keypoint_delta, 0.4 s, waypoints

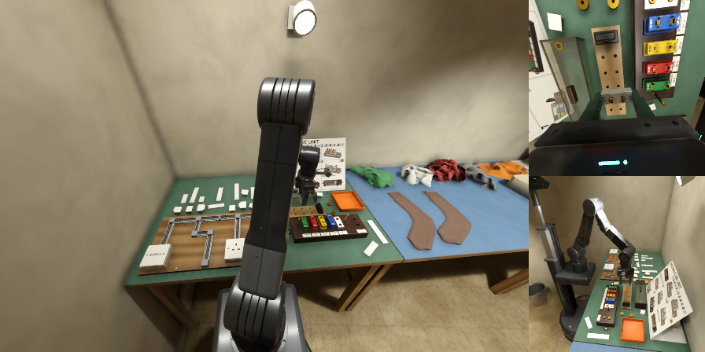R 176 581 590, 0 100 0, 8 0 -100, 53. Base. Camera 704, 0 61 79, 100 0 0

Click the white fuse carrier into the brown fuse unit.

R582481459501501491499500509 B500500500
